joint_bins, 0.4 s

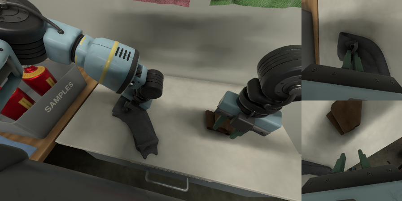R joints 140 45 -101 125 -79 85 -76, 413 -174 895, 0 0 -100, -43 -90 0, 39. L joints 140 15 -125 103 90 -90 78, 500 182 807, 11 55 -83, -4 -83 -56, 7. Torso joints 323. Base. Head 12 50. Camera 216 16 1219, 63 13 -77, 21 -98 0

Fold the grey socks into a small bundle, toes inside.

128 128 128 128 128 128 128 90 127 127 127 127 127 127 129 38 128 128 128 128 128 128
